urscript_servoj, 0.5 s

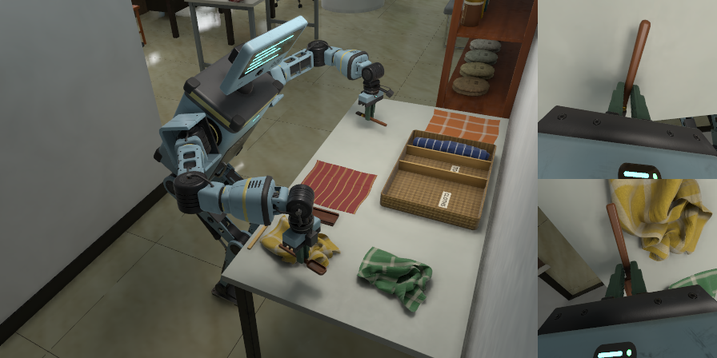R joints 138 58 -101 76 97 -92 -147, 581 -451 881, 0 1 -100, 26 97 1, 12. L joints 144 72 -110 99 96 -88 3, 495 454 852, 0 0 -100, -38 -92 0, 13. Torso joints 298. Base. Camera 960 -1243 1825, -41 69 -60, 88 47 -7
servoj([2.4031, 1.0122, -1.7680, 1.3337, 1.6978, -1.6010, -2.5669]) # right
rq_move(227) # right
servoj([2.5185, 1.2624, -1.9253, 1.7331, 1.6712, -1.5378, 0.0568]) # left
rq_move(224) # left
set_torso([0.298])
set_base([0.000, 0.000, 0.0000])

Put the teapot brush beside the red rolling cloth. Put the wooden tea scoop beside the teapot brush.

servoj([2.4606, 0.9847, -1.7448, 1.5487, 1.7426, -1.6409, -2.0370]) # right
rq_move(235) # right
servoj([2.5420, 1.2261, -1.8820, 1.7961, 1.7012, -1.5862, -0.0421]) # left
rq_move(233) # left
